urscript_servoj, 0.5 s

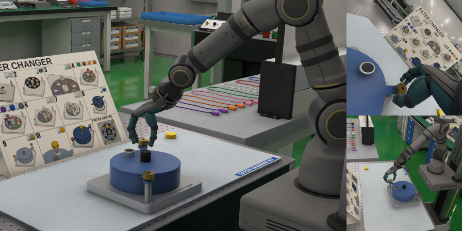R joints -38 15 -21 117 -14 14 27, 499 135 99, -1 0 -100, 100 8 -1, 34, tips 13 16 104, 20 62 105, 5 63 106. Torso joints 501. Base. Camera -423 1173 537, 60 -76 -26, -77 -63 4
servoj([-0.6559, 0.2670, -0.3612, 2.0352, -0.2396, 0.2445, 0.4700])
rq_move(147)
set_thumb([0.013, 0.016, 0.104])
set_index([0.020, 0.062, 0.105])
set_middle([0.005, 0.063, 0.106])
set_torso([0.501])
set_base([0.000, 0.000, 0.0000])

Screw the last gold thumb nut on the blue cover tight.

servoj([0.3418, 0.4056, 0.5175, 1.8809, 0.5487, 0.5070, -1.2476])
